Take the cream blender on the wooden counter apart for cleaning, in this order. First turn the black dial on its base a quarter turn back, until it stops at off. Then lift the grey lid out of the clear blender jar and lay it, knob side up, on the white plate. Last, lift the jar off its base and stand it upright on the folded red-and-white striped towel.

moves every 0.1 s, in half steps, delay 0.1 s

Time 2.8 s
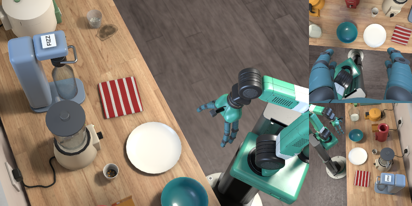C563 R568856412472595488448496586126t518426647i518574647m482574647r482426647e654828410

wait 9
R500498500
R500488500e500488500
R500472500e500472500
R500458500e500458500
R500452500e498454501
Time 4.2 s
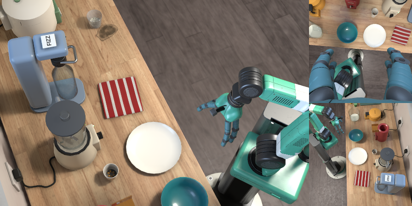C563 R568852412472595488448496586126t518426647i518574647m482574647r482426647e654823410

R500452500e498454501
R500464500e502458499
R500482500
hold
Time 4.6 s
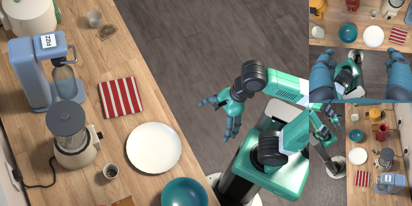C563 R568844412472595488448496586126t518426647i518574647m482574647r482426647e654816410

hold
hold
hold
hold
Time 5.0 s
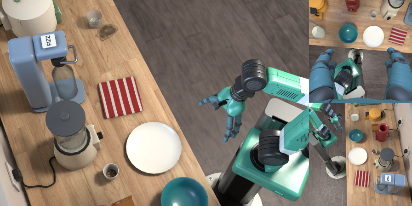C563 R568844412472595488448496586126t518426647i518574647m482574647r482426647e654815410

hold
hold
hold
hold
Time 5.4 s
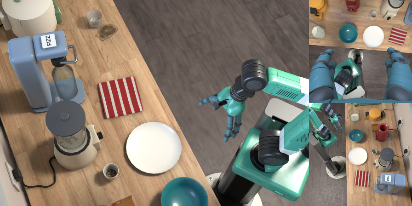C563 R568844412472595488448496586126t518426647i518574647m482574647r482426647e654815410

hold
hold
hold
hold
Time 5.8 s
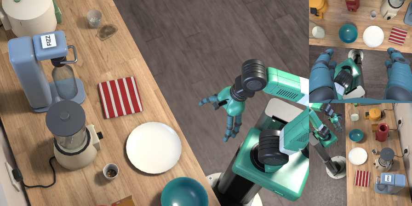C563 R568844412472595488448496586126t518426647i518574647m482574647r482426647e654815410

hold
R496502501t500501500i500499500m500499500r500501500
R481514507497500499500t500512500i500488500m500488500r500512500
R462530512495502498500
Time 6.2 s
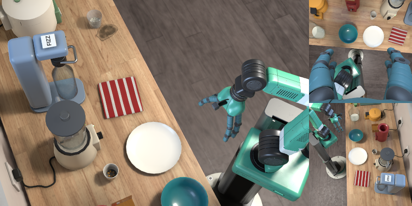C563 R568844412472595488448496586126t518426647i518574647m482574647r482426647e654815410

R444546521491502499500t500511499i500489499m500489499r500511499
R431556528489504500500t500507499i500490499m500490499r500510499
R425562534489504498500t500506500i500489500m500489500r500511500
R421568536489504498500t500505500i500488500m500488500r500512500
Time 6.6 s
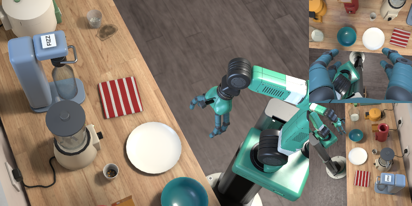C563 R556854416473595482450502587100t518441646i518557646m482557646r482443646e642813411

R420572536489504498500t500506500i500488500m500488500r500512500
R420572536487504500500t500507500i500488500m500488500r500512500
R420572536487504500500t500508500i500488500m500488500r500512500
R420572536487504500500t500509500i500489500m500489500r500511500
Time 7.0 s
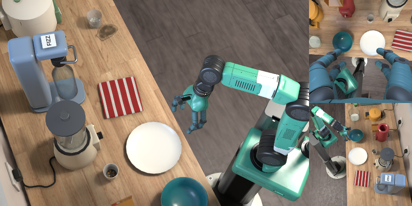C563 R542867423474593475452510587082t518448646i518545647m482545647r482455646e629813414

R420572536489504500500t500509500i500495500m500495500r500505500
R420574536489504500500t500509500i500496500m500496500r500504500
R421574536487504500500t500510500
R421576536487504500500t500505500i500490499m500490499r500510499
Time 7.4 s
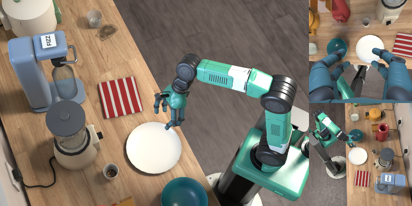C563 R525881430474591468454518587062t518458647i518536647m482536647r482464647e611816422

R420574536489504500500t500504500i500499500m500499500r500501500
R421574534489504500500t500506499i500490498m500490498r500510498
R421576534487504500500t500502500i500503500m500503500r500497500
R423576533488504502500
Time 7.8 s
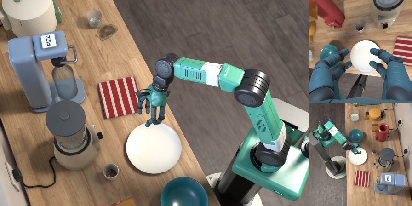C563 R509897437474588461457526586050t518465646i518531646m482531646r482469646e592825431

R421578536490504502500
R423578533490504502500
R424580530490502502500
R426580530491502503500
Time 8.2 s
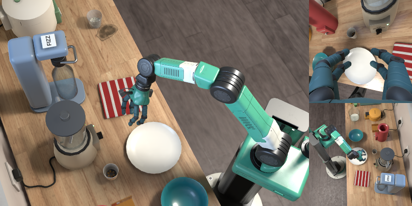C563 R493913444473585454459533585051t518466646i518533646m482533646r482467646e575838441

R427584527491504503500
R429584522491504503500
R437582513491502503500
R446576505493502503500
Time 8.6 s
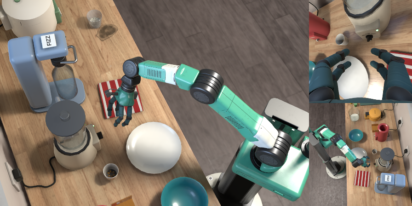C563 R478929449471581449460538583051t518466646i518533646m482533646r482467646e561857449

R459566494
R474554486499502503500
R486540484
R491528486
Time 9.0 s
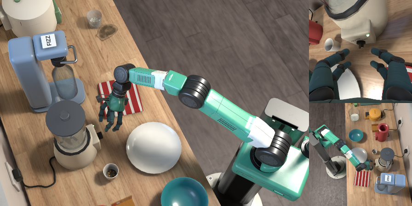C563 R469943449470579446460541582051t518466646i518533646m482533646r482467646e553872451

R495514493
hold
hold
hold
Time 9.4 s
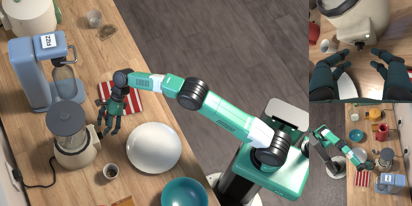C563 R467947447469578446460540582051t518466646i518533646m482533646r482467646e552873450

hold
hold
hold
hold
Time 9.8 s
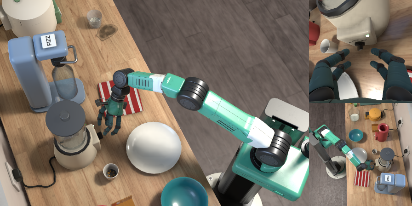C563 R468947447469578447460540582051t518466646i518533646m482533646r482467646e552873450

hold
hold
hold
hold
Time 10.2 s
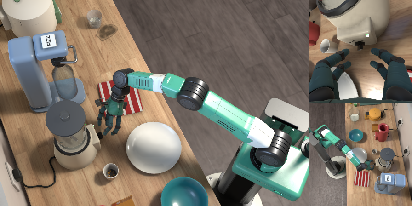C563 R468947447469578446460540582051t518466646i518533646m482533646r482467646e552873450

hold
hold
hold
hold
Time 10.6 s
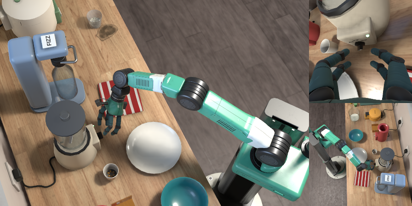C563 R468947447469578446460540582051t518466646i518533646m482533646r482467646e552873450

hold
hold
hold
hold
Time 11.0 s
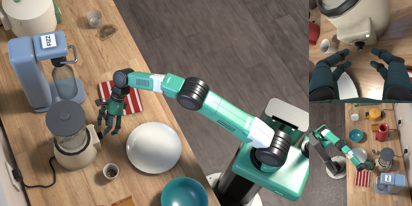C563 R468947447469578446460540582051t518466646i518533646m482533646r482467646e552873450

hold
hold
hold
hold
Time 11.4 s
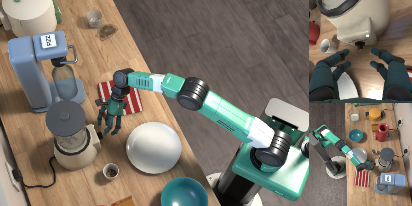C563 R468947447469578446460540582051t518466646i518533646m482533646r482467646e552873450

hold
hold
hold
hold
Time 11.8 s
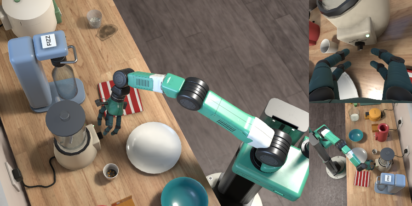C563 R468947447469578446460540582051t518466646i518533646m482533646r482467646e552873450

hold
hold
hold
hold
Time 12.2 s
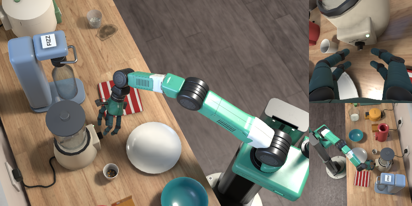C563 R468947447469578446460540582051t518466646i518533646m482533646r482467646e552873450

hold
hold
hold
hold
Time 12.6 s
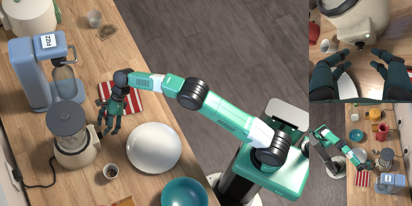C563 R468947447469578446460540582051t518466646i518533646m482533646r482467646e552873450

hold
R499506496t500503500i500497500m500497500r500503500
R497510493497500499500t500505500i500496500m500496500r500504500
R498516488
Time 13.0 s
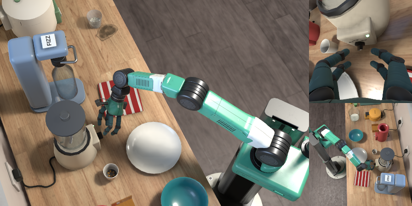C563 R467948447469578446460540582049t518467647i518532646m482532646r482468646e552874450

R496516489497502497500t500505500i500496500m500496500r500504500
R496516489495502498500t500505500i500496500m500496500r500504500
R497516491t500505500i500496500m500496500r500504500
R497514491t500505500i500496500m500496500r500504500
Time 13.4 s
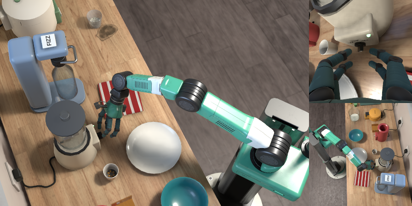C563 R467951444470577444461543581038t518474647i518528646m482528646r482472646e550877450

R499512492497500499500t500505500i500496500m500496500r500504500
R500508494t500505500i500496500m500496500r500504500
R499506496t500505500i500496500m500496500r500504500
Rt500505500i500496500m500496500r500504500
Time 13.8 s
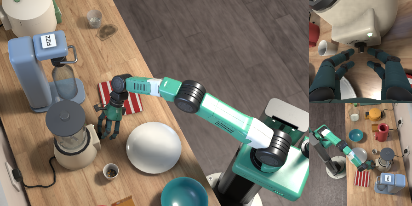C563 R467953443470577443462545581029t518479646i518524646m482524646r482476646e550878450

Rt500505500i500496500m500496500r500504500
R500498500510500503500t500505500i500496500m500496500r500504500
R500498500519500506500t500505500i500496500m500496500r500498500
R501496497531498508500t500505500i500496500m500496500
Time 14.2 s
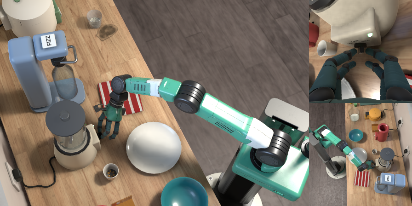C563 R466953443469579446461541583017t518486646i518519646m482519646r482481646e550874448

R501498497537498508500t500505500i500501500m500501500
R501498497540498509500t500505500
R501498497540498511500t500501500i500500501m500500501r500500501
R501498497541498508500t500506497i500490497m500490497r500509498
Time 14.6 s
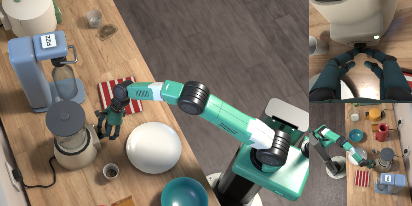C563 R466953443465587467458517589012t519490647i518518646m482518646r482478646e553863440

R501500497541500508500t500513493i500478492m500478492r500521493
R501500497541502508500t500519489i500471486m500472486r500529487
R501498497540502511500t500516492i500480491m500484492r500517492
R501498497538502509500t500518491i500481492m500489495r500511495
